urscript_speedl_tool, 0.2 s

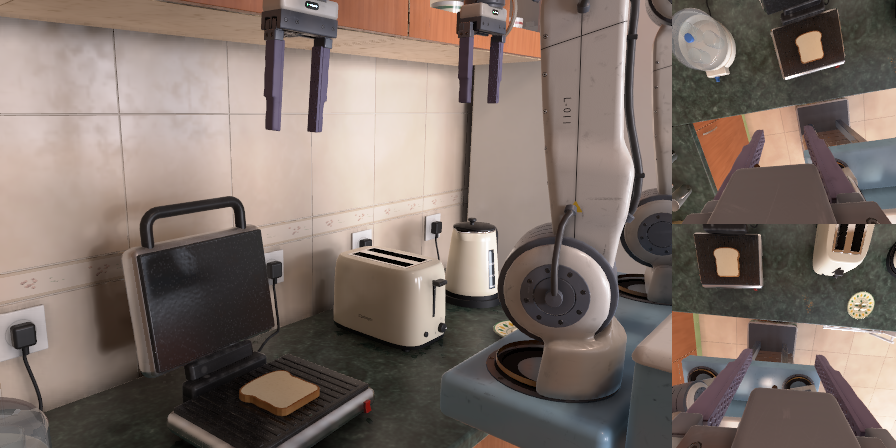R 236 -25 936, 0 100 0, 69 0 72, 80. L -49 11 666, -7 100 0, 76 5 65, 50. Camera 1439, 0 20 98, 100 0 0

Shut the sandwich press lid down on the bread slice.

speedl(in_tool([0.000, 0.000, 0.000, 0.00, 0.00, 0.00]), a=5) # right
rq_move(0) # right
speedl(in_tool([0.206, 0.060, 0.095, 0.29, 0.33, 0.59]), a=5) # left
rq_move(96) # left
